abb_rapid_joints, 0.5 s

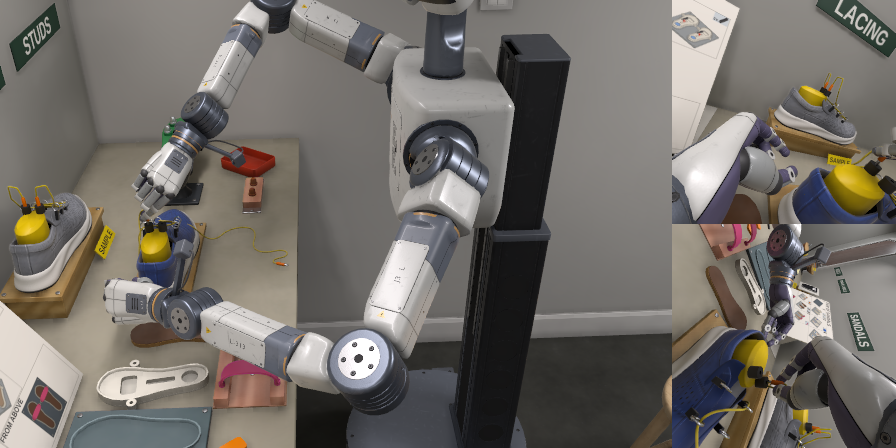R joints 115 22 -126 101 47 -14 21, 612 40 167, 65 7 -76, 0 100 9, 0, tips 15 40 125, 16 55 126, 7 44 68, -10 42 60, -21 41 55. L joints 40 55 -56 99 49 -9 81, 633 164 96, 28 -87 -41, -96 -23 -17, 6, tips 15 -32 124, 15 -62 125, 6 -43 74, -10 -40 66, -21 -39 59. Torso joints 632. Base. Camera 272 1180 870, -2 -84 -54, -100 3 -1
T_ROB_R: MoveAbsJ [114.9,21.6,-125.6,100.9,46.6,-14.0,20.8], vmax, fine, tool0;
T_ROB_R: g_MoveTo 0.0;
T_ROB_R: Set_thumb [14.7,39.7,125.0];
T_ROB_R: Set_index [16.1,54.7,125.9];
T_ROB_R: Set_middle [6.6,44.1,67.8];
T_ROB_R: Set_ring [-9.8,41.6,60.2];
T_ROB_R: Set_little [-21.2,40.5,54.6];
T_ROB_L: MoveAbsJ [40.2,54.7,-55.5,99.1,48.9,-9.0,80.5], vmax, fine, tool0;
T_ROB_L: g_MoveTo 5.8;
T_ROB_L: Set_thumb [15.3,-31.7,124.4];
T_ROB_L: Set_index [15.4,-61.7,125.2];
T_ROB_L: Set_middle [6.2,-43.4,74.2];
T_ROB_L: Set_ring [-9.5,-39.8,65.9];
T_ROB_L: Set_little [-21.2,-38.8,59.1];
Set_torso [632.0];
Set_base [0.0,0.0,0.0];

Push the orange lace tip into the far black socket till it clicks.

T_ROB_R: MoveAbsJ [116.5,21.2,-126.5,101.0,48.2,-13.3,20.6], vmax, fine, tool0;
T_ROB_R: Set_thumb [16.1,45.8,123.0];
T_ROB_R: Set_index [17.1,48.8,124.0];
T_ROB_R: Set_middle [6.6,44.1,67.4];
T_ROB_R: Set_ring [-9.8,41.5,60.6];
T_ROB_R: Set_little [-21.4,40.5,54.9];
T_ROB_L: g_MoveTo 5.7;
T_ROB_L: Set_thumb [15.4,-31.9,124.3];
T_ROB_L: Set_index [15.3,-61.9,125.2];
T_ROB_L: Set_middle [6.1,-43.5,74.0];
T_ROB_L: Set_little [-21.0,-38.7,59.1];
Set_base [0.0,-0.1,0.0];
